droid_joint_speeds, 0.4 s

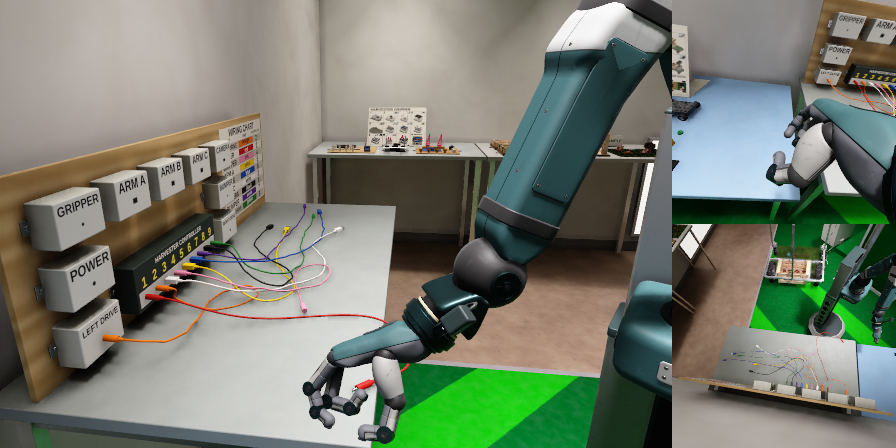R joints 42 20 138 -26 47, 442 -303 122, 53 11 -84, 20 -98 0, 15, tips 17 25 106, 17 68 108, 7 43 74. Torso joints 635. Base. Camera 751 -55 491, -73 -61 -31, -64 77 -1

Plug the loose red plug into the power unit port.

[0.00, 0.00, 0.00, 0.00, 0.00, 0.84, 0.000, 0.000, 0.000, 0.000, 0.000, 0.000, 0.000, 0.000, 0.000, 0.000, -0.103, 0.009, -0.476]
